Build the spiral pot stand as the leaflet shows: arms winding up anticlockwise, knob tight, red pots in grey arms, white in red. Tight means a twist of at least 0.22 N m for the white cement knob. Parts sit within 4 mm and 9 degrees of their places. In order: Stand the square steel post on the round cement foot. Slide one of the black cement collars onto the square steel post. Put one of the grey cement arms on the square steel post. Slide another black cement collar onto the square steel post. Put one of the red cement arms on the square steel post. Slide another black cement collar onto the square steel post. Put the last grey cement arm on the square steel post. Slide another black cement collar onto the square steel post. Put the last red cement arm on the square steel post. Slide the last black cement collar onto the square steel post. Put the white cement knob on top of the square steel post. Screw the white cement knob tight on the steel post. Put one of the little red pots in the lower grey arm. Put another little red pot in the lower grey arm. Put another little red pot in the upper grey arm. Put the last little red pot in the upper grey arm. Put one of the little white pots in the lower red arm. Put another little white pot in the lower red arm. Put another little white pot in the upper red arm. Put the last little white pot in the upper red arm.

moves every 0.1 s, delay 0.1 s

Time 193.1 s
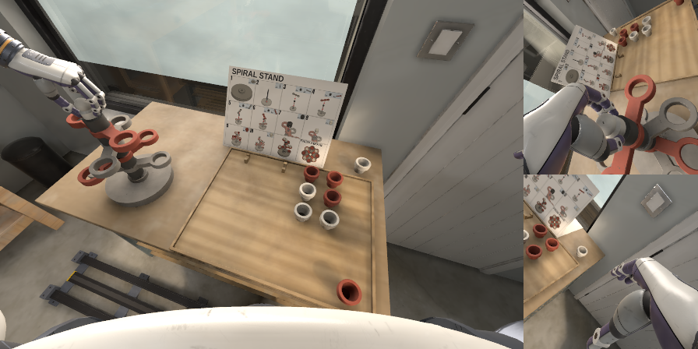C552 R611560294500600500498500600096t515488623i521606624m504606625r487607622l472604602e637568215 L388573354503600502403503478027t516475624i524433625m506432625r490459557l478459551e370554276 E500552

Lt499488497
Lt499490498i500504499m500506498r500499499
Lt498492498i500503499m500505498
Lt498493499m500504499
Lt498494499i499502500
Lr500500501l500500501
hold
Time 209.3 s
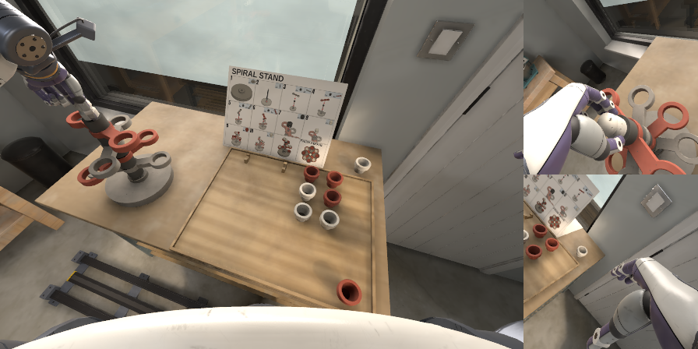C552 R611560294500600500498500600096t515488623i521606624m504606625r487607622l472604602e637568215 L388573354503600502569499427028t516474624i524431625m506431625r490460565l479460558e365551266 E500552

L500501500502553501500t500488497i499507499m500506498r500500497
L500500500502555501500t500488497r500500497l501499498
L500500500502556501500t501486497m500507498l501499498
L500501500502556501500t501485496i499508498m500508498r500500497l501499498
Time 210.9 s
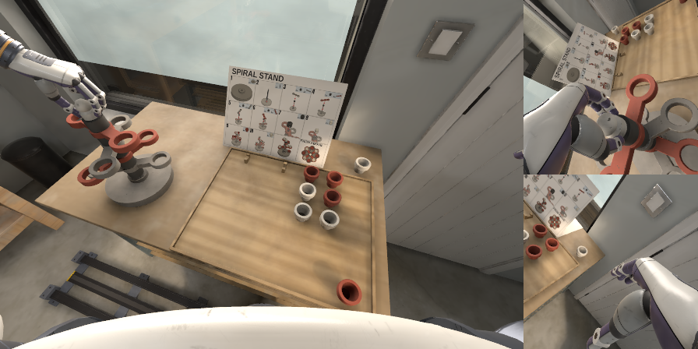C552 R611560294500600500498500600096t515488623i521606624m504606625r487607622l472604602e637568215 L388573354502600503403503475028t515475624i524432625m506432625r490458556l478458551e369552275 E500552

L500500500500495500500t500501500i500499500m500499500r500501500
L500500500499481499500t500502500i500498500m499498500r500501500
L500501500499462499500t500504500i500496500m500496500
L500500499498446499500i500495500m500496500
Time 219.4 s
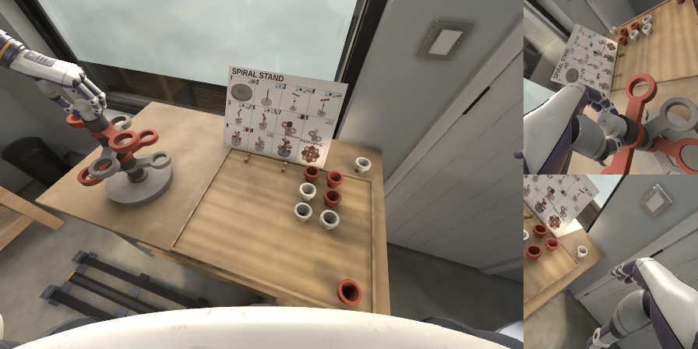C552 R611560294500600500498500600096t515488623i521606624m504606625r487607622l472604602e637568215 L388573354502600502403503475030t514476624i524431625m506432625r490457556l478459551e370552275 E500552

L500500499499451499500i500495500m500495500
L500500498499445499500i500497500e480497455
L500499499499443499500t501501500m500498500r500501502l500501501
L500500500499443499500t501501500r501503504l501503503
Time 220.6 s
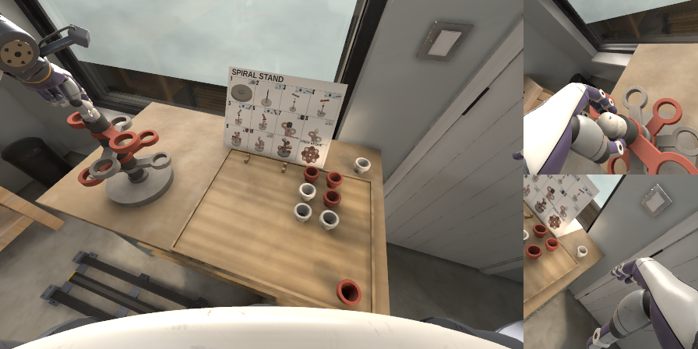C552 R611560294500600500498500600096t515488623i521606624m504606625r487607622l472604602e636568214 L388574354504600503573499431040t515480624i523426625m506426625r490460564l478461558e365551266 E500552

Lr500500502
Ll500500501
hold
hold
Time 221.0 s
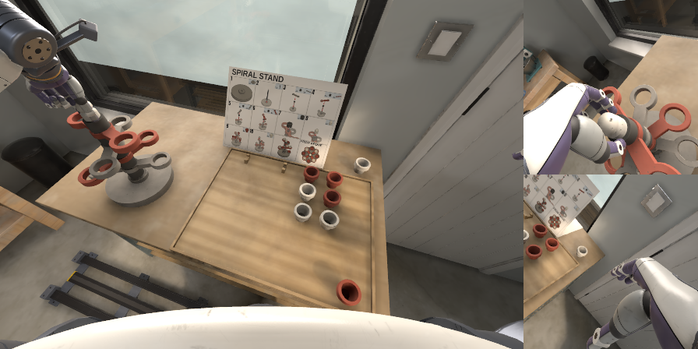C552 R611560294500600500498500600096t515488623i521606624m504606625r487607622l472604602e637568215 L388574354503600503578499438040t515480624i523426625m506426625r490460566l479461559e366551268 E500552

hold
L500500500500501500500t500495500i500504500m500505500
L500500500500502500500
L500500500500504500500i500504500m500505500
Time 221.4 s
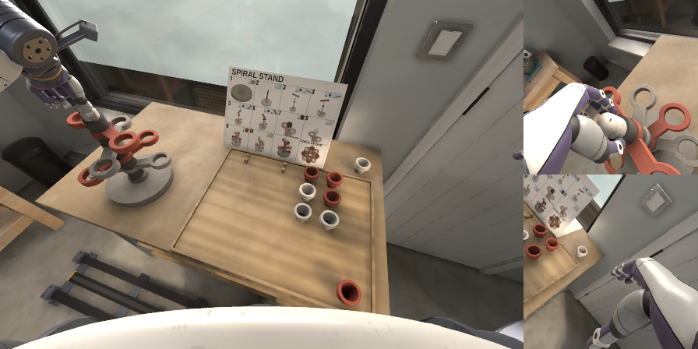C552 R611560294500600500498500600096t515488623i521606624m504606625r487607622l472604602e637568215 L388574354503600503578499437036t515478624i523427625m506428625r490460566l479461559e366551268 E500552

L500500500500508500500t500501500i500499500m501500500
L500500500500524500500t501489497i500504499m500505498r500500499l500500499
L500500500501541501500t501483495i499507498m500508497r500500497l501500497
L500500500502553501500t501487497i499506499m500506498
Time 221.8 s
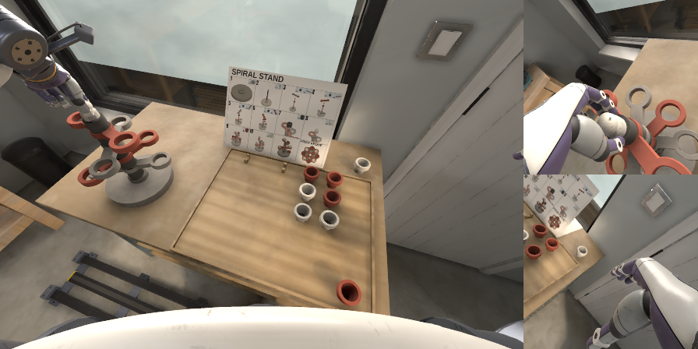C552 R611560294500600500498500600096t515488623i521606624m504606625r487607622l472604602e636568214 L388574354503600501564499423030t516475624i524430625m506431625r490460565l478461559e365551265 E500552

L499500499502555501500t500486497i499505499m500507498r500500497
L499500500502556501500t499485496i499506499m500509497r500500497l501499497
L499500500502557501500t499483496i499508499m500510497e496499490
L499500501502557501500t499482495i499509498r500500497
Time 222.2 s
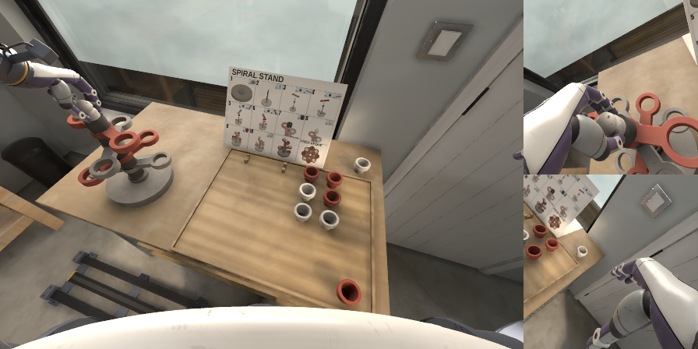C552 R611560294500600500498500600096t515488623i521606624m504606625r487607622l472604602e637568215 L388574353502600501489501401027t517473624i523431625m506431625r490460561l479460555e361552254 E500552

L499500501502556500500t499480494i499510498m500512496r500500497l500500498
L500500501502557500500t498481494l500500498
L500500501502557500500t498484495i499508498m500511496r500499497e513502536
L500500501502557501500t497486496i500507498m500509497l500499498
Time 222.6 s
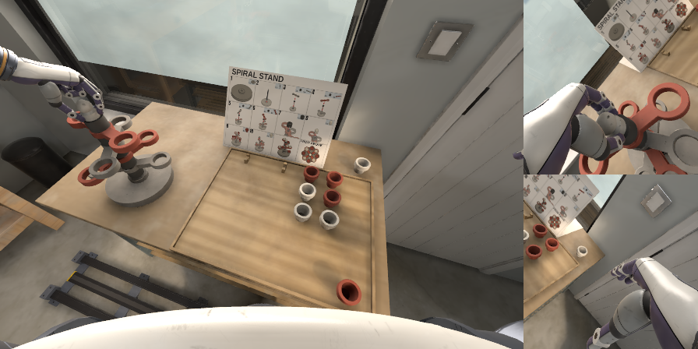C552 R611560294500600500498500600096t515488623i521606624m504606625r487607622l472604602e637568215 L388574354502600502432503427027t517473624i523432625m506431625r490460559l479460553e362552259 E500552

L501500501501553501500t497488497i500506499m500508498
L501499500501536500500t497489498i500505499r499499499
L501499500500517500500l500499499
Lt498490498i499503499m499507498r500498499
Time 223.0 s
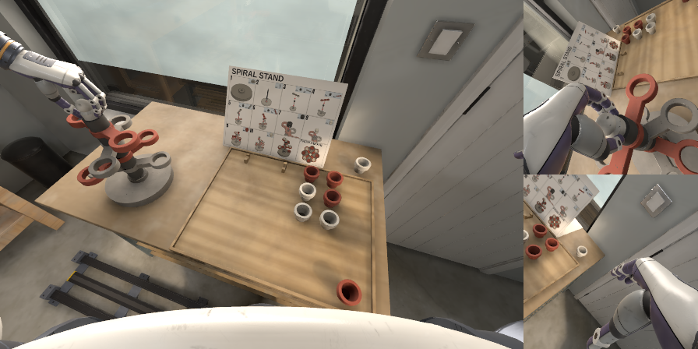C552 R611560294500600500498500600096t515488623i521606624m504606625r487607622l472604602e637567215 L388573353503600503403503476027t516474624i524432625m507431626r490459557l479459551e369552274 E500552

Lt498492498i499502499m499505498
Lt497496499i499500500m500503499r500499500
Lt498497499r500500502l500500502
Lm500504498r500501503l500501503
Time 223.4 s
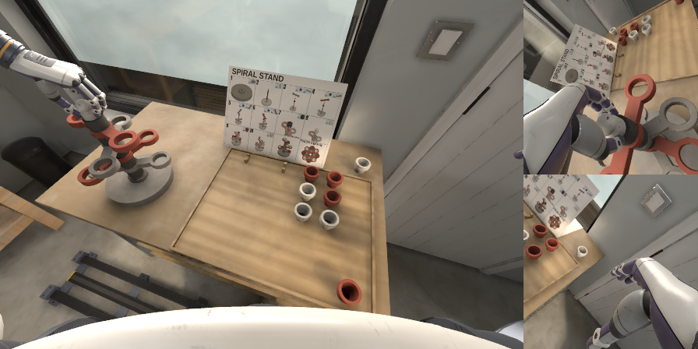C552 R611560294500600500498500600096t515488623i521606624m504606625r487607622l472604602e637568215 L388573354502600502403503477028t515474624i524431625m506431626r490457556l478459551e370552275 E500552

Le502505504
Lt499495499e503509505
Lt499493499i500502500m500505499l501500500e504512506
Lt499492498r500499498l501499499e505513507
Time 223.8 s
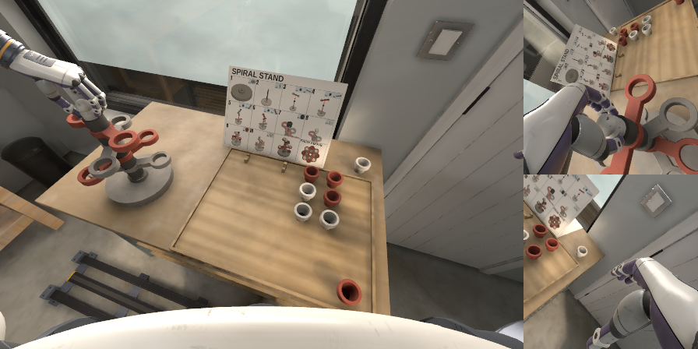C552 R611560294500600500498500600096t515488623i521606624m504606625r487607622l472604602e637568215 L388573354502600502403503477029t515475624i523431625m506431625r490458559l478460553e370554276 E500552

Lt499491498m500505498l500499498
Lt499492498i500502499m500506498
Lt499494499m500505498
hold
Ll501500501
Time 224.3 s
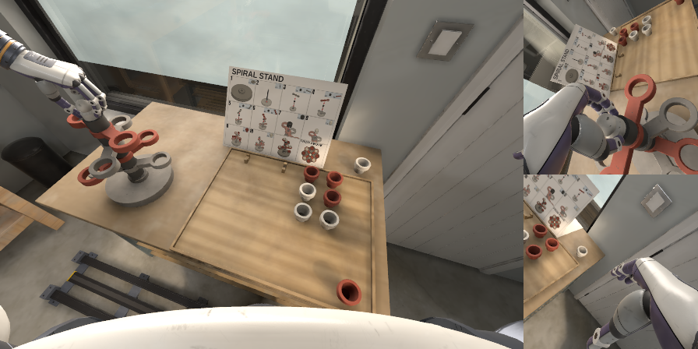C552 R611560294500600500498500600096t515488623i521606624m504606625r487607622l472604602e637568215 L388573354502600502403503477028t515475624i524432625m506431625r490457557l478458552e371557277 E500552

Lt499492499
Lt499494499m500504499
L500500500500498500500t500498500i500501500m500502500l500500499
L500501501500493500500t500501500i500499500m500499500l499500499
L500501501499477499500t500503500i500497500m500497500
L500501501499459499500t500505500i500495500m500495500
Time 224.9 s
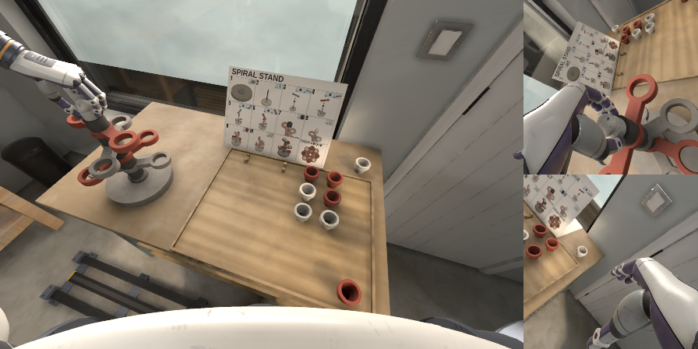C552 R611560294500600500498500600096t515488623i521606624m504606625r487607622l472604602e637568215 L388573354502600502404503472030t515476625i524432625m506430626r490457557l478458551e371557277 E500552

L499500499499447499500m500496500
L500500498499444499500i500498500r500500501l501500501
L500499499499443498500r500500503l501502503
L501500500499443498500i500499501r500502506l501501502
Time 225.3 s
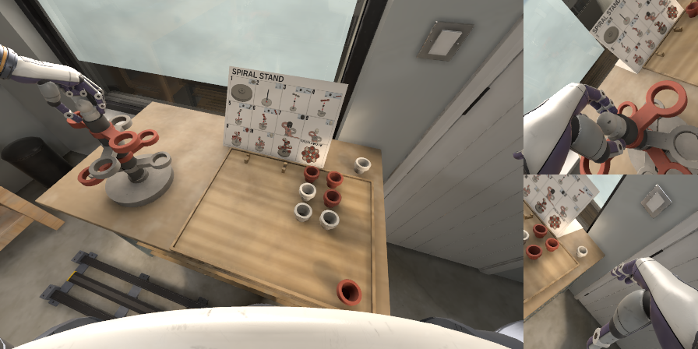C552 R611560294500600500498500600096t515488623i521606624m504606625r487607622l472604602e637568215 L388574354502600501442502419039t515480625i524427625m506426626r490457557l478459552e364558263 E500552

L501500501499444498500r500501504l501502505
L501500501499444499500i500499500r499500503l500500504
L500499500499444499500r500500502l500501503
L500500500499443499500r500500502l500500502
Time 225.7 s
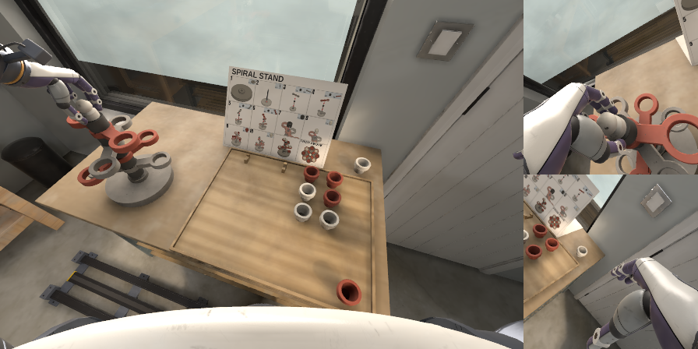C552 R611560294500600500498500600096t515488623i521606624m504606625r487607622l472604602e637568215 L388574354503600501511501401040t515481625i524426625m506426626r490458563l478460557e362556256 E500552

L500500501499443499500l500500502
L500500501499445499500r500500502e517504539
L501500501499461500500r500501501
L500500500499481500500r500501501l501500501
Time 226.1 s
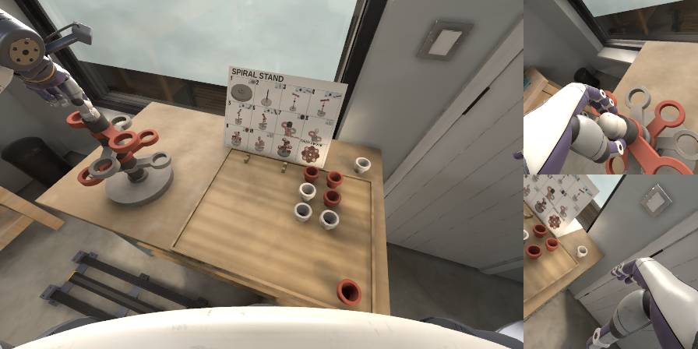C552 R611560294500600500498500600096t515488623i521606624m504606625r487607622l472604602e637568215 L388573354503600503573500432040t515481625i524426625m506426626r490459565l478461559e366558267 E500552

Lr500501501
hold
hold
hold
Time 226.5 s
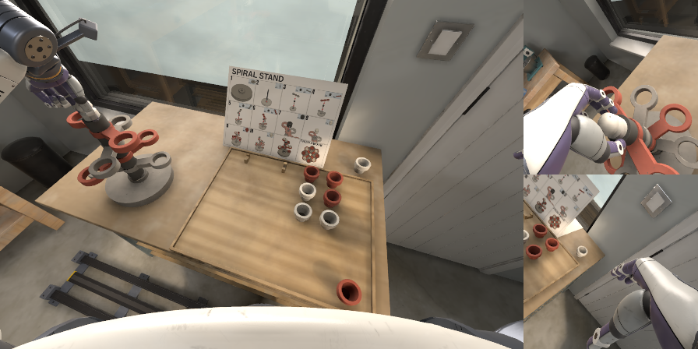C552 R611560294500600500498500600096t515488623i521606624m504606625r487607622l472604602e637568215 L388573354503600503579499439040t515481625i524426625m506426626r490460566l479461560e368558271 E500552

L501500500499501500500t500494500i500504501m500505500
L500500500499502500500
L500500500500504500500i500505500m500505500
L500500500500508500500t500496499m500502499
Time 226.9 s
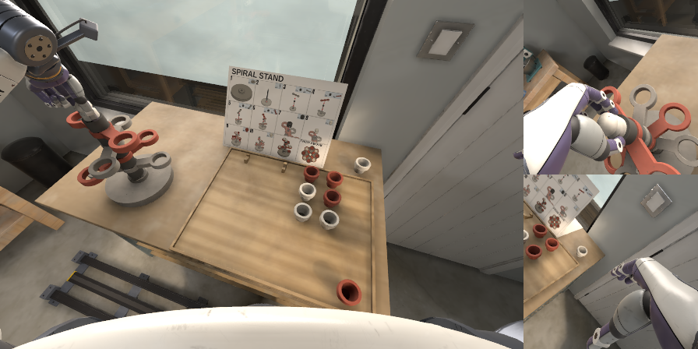C552 R611560294500600500498500600096t515488623i521606624m504606625r487607622l472604602e637568215 L388573354503600502578499438032t515477625i524429626m506430626r490460566l479461560e368558271 E500552

L500500500501524500500t501491498i499504499m500504499r500500498l500500498
L500500500501541501500t500492498r500500497
L499500499502552501500t500492498m500504499l501500497
L499500499502555501500t499491498i500503499m500504498r500500497
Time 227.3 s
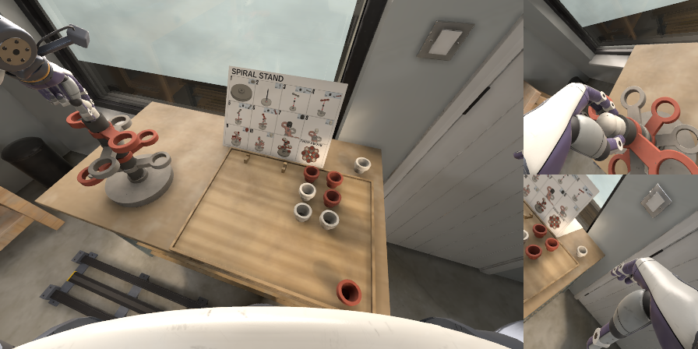C552 R611560294500600500498500600096t515488623i521606624m504606625r487607622l472604602e637568215 L388573354503600501551500414029t516475624i523432625m506431625r490460564l479461558e365557265 E500552

L499500500502557501500i500504499m500505498r500500497l501500498
L499500501502557501500t499490498l500500498
L499500501502556500500t499489497i499505499m500506498r500500497l500500498e500500500
L499500501502556500500l500500498
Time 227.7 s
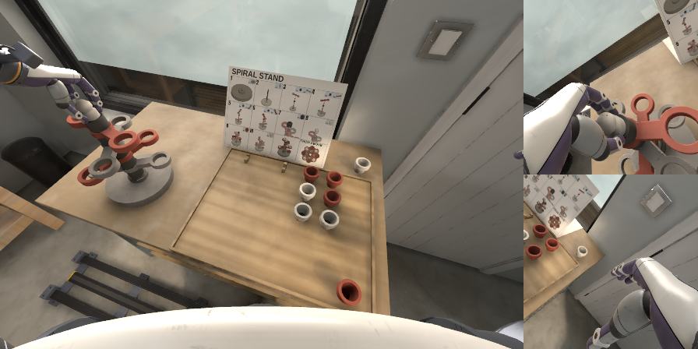C552 R611560294500600500498500600096t515488623i521606624m504606625r487607622l472604602e637568215 L388574354502600501472502404028t516474624i524432625m506431625r491460561l479460555e362557257 E500552

L499500501502557500500t499488497i499506499m500507498r500500497l500500498
L500500501502557501500l500499498
L500499501502557501500
L501499501502553501500t498489498r499499499l500499498
